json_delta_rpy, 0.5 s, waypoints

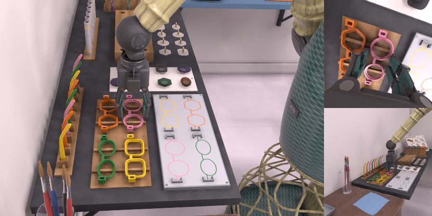R 668 -16 25, 0 0 -100, -100 1 0, 57. Camera 695 738 640, -11 -77 -63, -99 9 6

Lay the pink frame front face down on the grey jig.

{"arm": {"position": {"x": 0.0, "y": 0.4, "z": -0.2}, "rotation": {"roll": -0.1, "pitch": 0.0, "yaw": 0.0}, "grip": 0.42}}
